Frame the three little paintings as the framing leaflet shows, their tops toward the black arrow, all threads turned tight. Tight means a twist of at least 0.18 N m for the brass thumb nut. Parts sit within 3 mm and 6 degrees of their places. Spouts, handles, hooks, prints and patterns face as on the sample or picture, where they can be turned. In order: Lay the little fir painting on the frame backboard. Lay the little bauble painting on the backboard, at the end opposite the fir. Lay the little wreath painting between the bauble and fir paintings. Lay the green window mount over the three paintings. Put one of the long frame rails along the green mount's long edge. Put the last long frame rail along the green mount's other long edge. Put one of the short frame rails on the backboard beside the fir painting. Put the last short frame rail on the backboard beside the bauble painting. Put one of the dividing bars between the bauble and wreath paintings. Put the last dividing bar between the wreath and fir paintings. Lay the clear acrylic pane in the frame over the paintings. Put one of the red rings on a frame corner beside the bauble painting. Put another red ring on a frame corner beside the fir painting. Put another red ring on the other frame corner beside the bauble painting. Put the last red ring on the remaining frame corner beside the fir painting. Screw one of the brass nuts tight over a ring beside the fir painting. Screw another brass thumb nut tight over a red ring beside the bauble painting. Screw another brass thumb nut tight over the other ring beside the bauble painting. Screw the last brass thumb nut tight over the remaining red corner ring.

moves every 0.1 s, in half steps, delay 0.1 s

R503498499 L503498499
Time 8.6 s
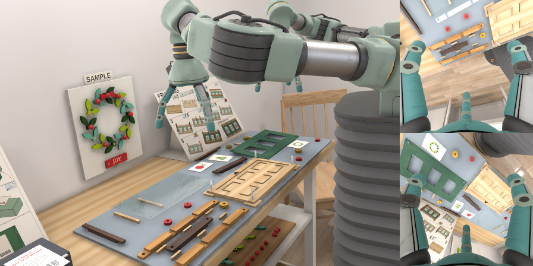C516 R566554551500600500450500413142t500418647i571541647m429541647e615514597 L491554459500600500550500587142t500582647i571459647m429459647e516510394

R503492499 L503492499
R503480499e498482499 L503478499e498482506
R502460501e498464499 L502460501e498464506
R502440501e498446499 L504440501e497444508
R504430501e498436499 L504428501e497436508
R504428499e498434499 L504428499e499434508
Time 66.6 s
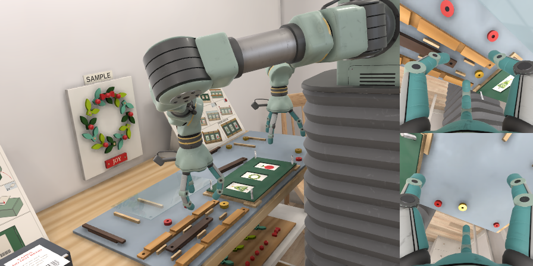C516 R567603567500600499560501580142t500418646i571541647m429541646e625521601 L489606459505600507450497587069t500550647i535480647m467481647e490516393

L440502430487438506500t500488500i495503500m504502500
R503498499 L455500448492454506500t500488500i497502500m503502500
L473498467494470504500t500499499i497502499
L487498483t500497499i492505498m508505498
Lt500498500i499500500m501500500
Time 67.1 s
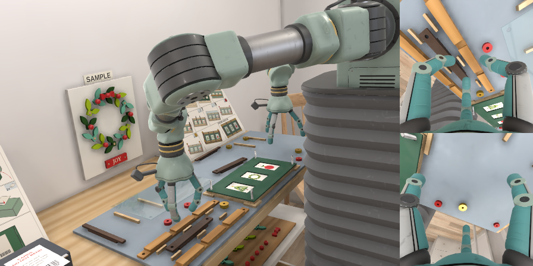C516 R567603567500600500560500580142t500418646i571541647m429541646e625521601 L477607446500600501422500562049t500536646i526485646m473485646e494515385

L501498498t500495500i497502499m503502499
Lt500499501i503498501m497498501
Lt500499500i501500500m501500500
R504498501 L502500501t500498500i503498501m498499501
R509498510 L504514501
R518498521 L504530501
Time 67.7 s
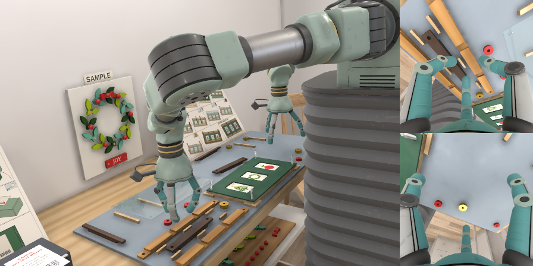C516 R567603567500600500560500580142t500418646i571541647m429541646e625521601 L477607446500600500421500561044t500533646i525486646m475486646e494515385

R524498528 L506540502
R524498528 L506540502
R519498519 L504536501
L503532499
L502522501
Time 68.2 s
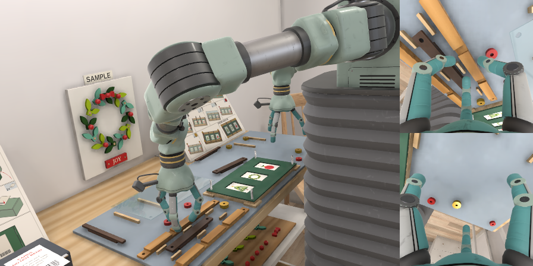C516 R570603571500600500560501580142t500418646i571541647m429541646e630521602 L477614446500600500421500561045t500531646i526485647m474485647e493518387

Lt500497500i496502500m504502500
Lt500489500i490506500m501500500
Lt500489500
Lt500500499i498501498m505503498
Lt500503498i499501497m508504497
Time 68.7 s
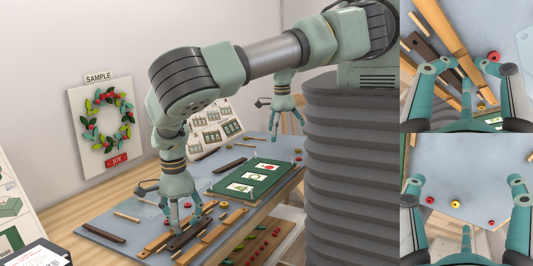C516 R571603572500600500560501580142t500418646i571541647m429541646e630520602 L477617446500600500421500562035t500523647i520488647m473485647e493520388

Lt500503499i501501498
L501494498i500501499m506503498
L501478498m506503498
L501458498t500497499i497502499m509504498
L500458500i497502499
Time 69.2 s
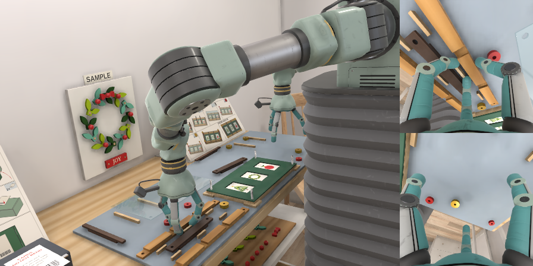C516 R571603572500600500560501580142t500418646i571541647m429541646e630521602 L478617446500600500421500561036t500526646i520489645m475487646e493520388

Lt500497499i497502499
L504488501t500497500i497501500m503502499
Lt500499502i501499503m500500502
Li501499503
Lt500498501i500500502m500500502
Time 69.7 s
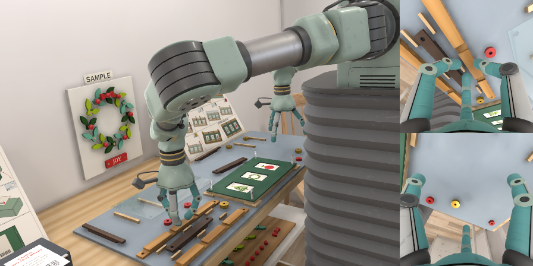C516 R571603572500600500560500580142t500418646i571541647m429541646e630521602 L478612446500600500421500561024t500522645i517490645m483491644e493518387

Lt500499500i499501500
Lt500495498i494504497m505503498
L503492499t500499500i499501500m501500500
L504472501t500497499i496502498m504502498
L511454512t500497499i495503498m505503498
L529448544t500501501i501499501m499499501
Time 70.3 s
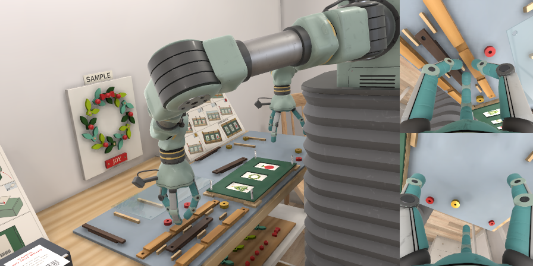C516 R571603572500600500560500580142t500418646i571541647m429541646e630521602 L478610446500600500421500561018t500519645i514492645m486492645e493517386

L551458579501500503500t500499500i499501500m501501500
L571474612t500501501i504497502m496498502
L583488633501500503500i503498501m497498501
L590494644t500501501e462516639
L595498648502498501500e469520654
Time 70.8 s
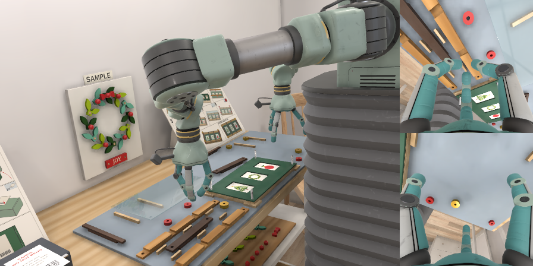C516 R571603572500600500560500580142t500418646i571541647m429541646e630521602 L488604465499600501421498561020t500519646i515491646m485491646e489516397

L595498648503498503500
L595498646
L593498645
L592498642
L589498639504498501500
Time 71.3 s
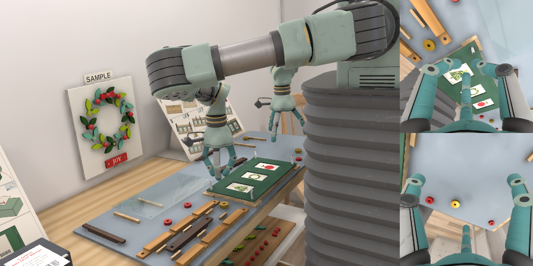C516 R571603572500600500560500580142t500418646i571541647m429541646e630520602 L507604495497600502421497561022t500519647i516491646m484490646e485521428

L581498626
L565496599
L546496567501500503500
L525496536
hold
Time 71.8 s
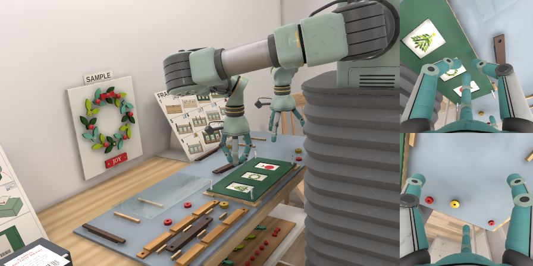C516 R571603572500600499560501580142t500418646i571541647m429541646e630520602 L521604517496600503420495560022t500519647i516491646m484490646e490525454

hold
hold
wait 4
L499498496
hold
hold
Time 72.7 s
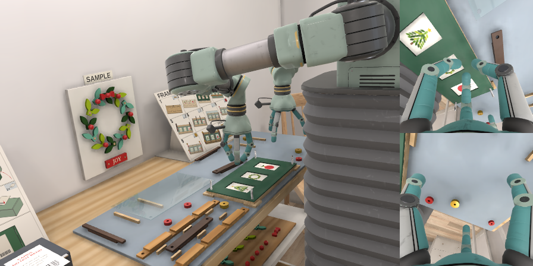C516 R571603572500600499560501580142t500418646i571541647m429541646e630520602 L521604518496600503420495560022t500519647i516491646m484490646e491525457

hold
L490498480t500502500i502499500m498499500
L478500460501500498500t500510500i509495500m491495500
L457500428t500511500i510494500m490495500
L441502403499500497500e471484401
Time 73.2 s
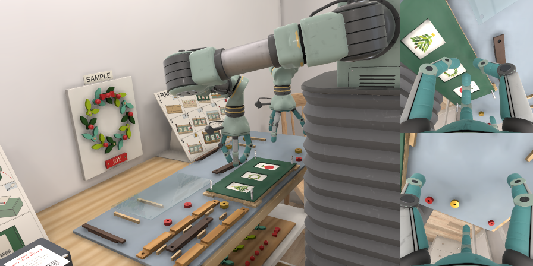C516 R571603572500600499560501580142t500418646i571541647m429541646e630520602 L519604515496600503420495560032t500525647i520488646m480488646e490525455

L428502379m496498500
L419502368499502497500
L417502361499502497500
L417504361
L417504361497502497500
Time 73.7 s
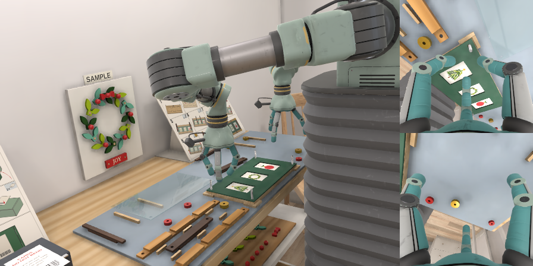C516 R571603572500600499560501580142t500418646i571541647m429541646e630520602 L504605491498600502421497561045t500530647i526485646m474485646e485521430

L417504361
L415502360
L417502361498500499500
L421502368498500499500
L428502379e530484413
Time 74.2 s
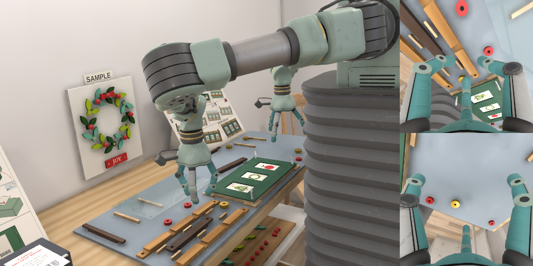C516 R571603572500600499560501580142t500418646i571541647m429541646e630520602 L487606463499600501421499561045t500530647i526485646m474485646e488518400

L443502404498502499500
L459500429498502499500
L476498460
hold
hold
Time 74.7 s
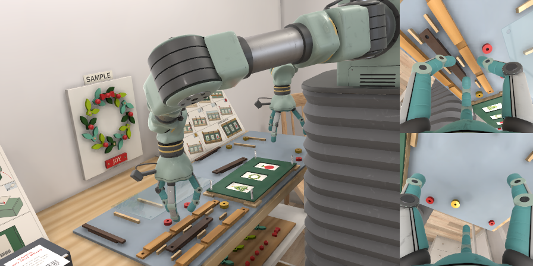C516 R571603572500600500560500580142t500418646i571541647m429541646e630520602 L477607446500600500422500562045t500530647i526485646m474485646e494515385

L503498499
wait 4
L504496501
hold
L503496503
hold
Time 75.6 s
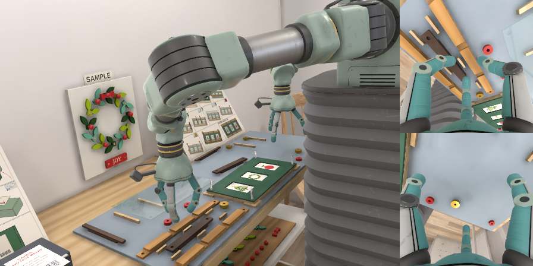C516 R571603572500600500560500580142t500418646i571541647m429541646e630520602 L477607446500600500422500562045t500530647i526485646m474485646e494515385

hold
hold
L504514499
L504530499
L504542499
L503542499
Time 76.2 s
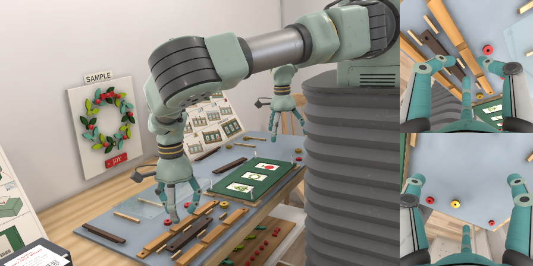C516 R571603572500600500560500580142t500418646i571541647m429541646e630520602 L477609446500600500422500562045t500530647i526485646m474485646e493516386

L503538499
L503534499
L504522499500500500500
Lt500496500i497502500m503502500
Lt500489500i490506500m500499500
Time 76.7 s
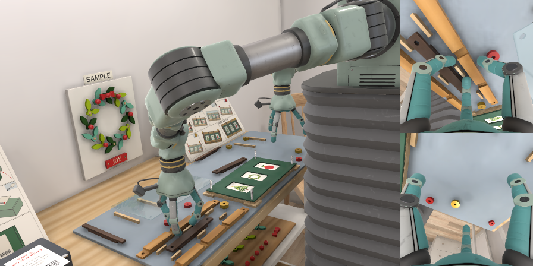C516 R571603572500600500560500580142t500418646i571541647m429541646e630520602 L477617446500600500422500562045t500530647i526485646m473485646e493520388

Lt500497499i497502499m504501499
Lt500498498i496502498m507503498
Lt500501498i500500498
Lt500496499i497502499m509504498
L501494498i497502499m509504498
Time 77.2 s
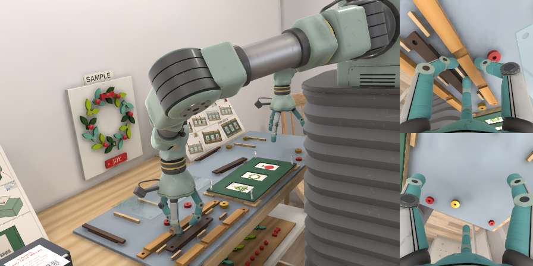C516 R571603572500600500560501580142t500418646i571541647m429541646e630520602 L478617446500600500422500562036t500525645i520488645m475487646e493521388

L499478497t500496500i496503500m509504498
L500456500i496503499m509504497
L505434510t500497499
L518424527t500495499i497503499m507503498
L540434561t500497499i499502499m501501500e482474534
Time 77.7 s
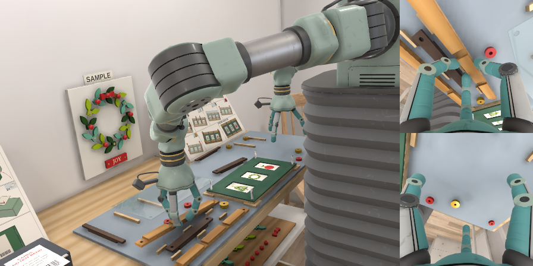C516 R571603572500600500560500580142t500418646i571541647m429541646e630520602 L478611447500600500422500562028t500523646i518488645m482489644e493518387

L559454593501498503500e471486566
L575476619
L585488633t500497499i498502499m500502500
L590494637502498501500i498501500m501501500
L590498637t500498500i498501500m502501500
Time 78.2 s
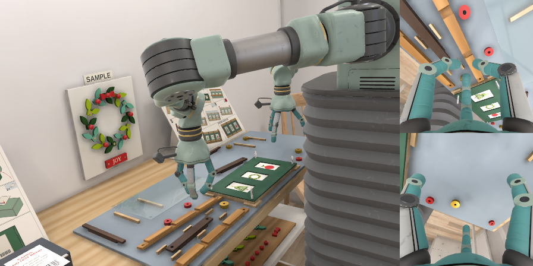C516 R571603572500600500560500580142t500418646i571541647m429541646e630521602 L490604467499600500421499561024t500521645i517490644m483490645e488516399

L578498616t500499501i500500502m500500502
L552498575502500501500t500501501i501499501m499499501
L524498534i503499502m498499502
Lt500500501i500500501m501500500
Lt500496499i495503498m505503498
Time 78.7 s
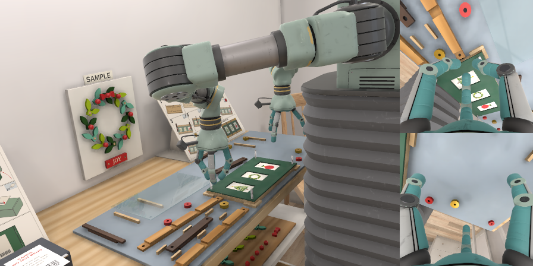C516 R571603572500600499560501580142t500418646i571541647m429541646e630521602 L501604485498600501421498561025t500520646i518490646m482490646e485520421

L501498498t500501500i500500501m501500500
L508498507t500497499i496502499m504502499
L517498523t500501501i501499501m499499501
L532498547t500496499i496502498m503502499
L547498572501500503500t500501501i502499501m498499501
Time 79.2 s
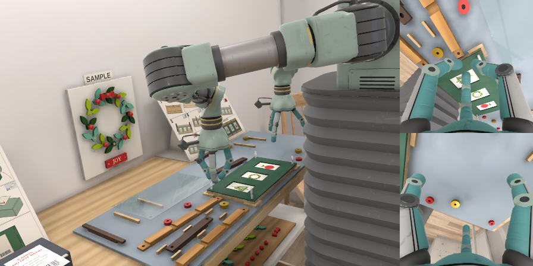C516 R571603572500600500560501580142t500418646i571541647m429541646e630521602 L503604487498600502421498561019t500518646i515491646m486491646e485520422

L561498593
L570498607501498503500
L570498609501498503500
L567498604503498503500
L555498585
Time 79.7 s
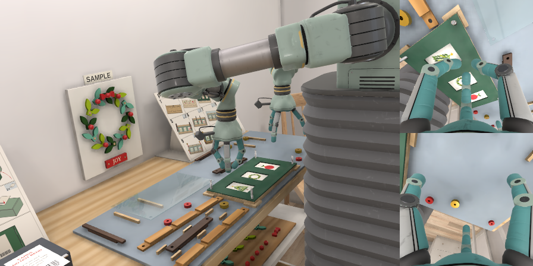C516 R571603572500600499560501580142t500418646i571541647m429541646e630521602 L514604507497600502420496560022t500519647i516490647m484491646e487523442

L541498563
L525498536
L513498517
hold
hold
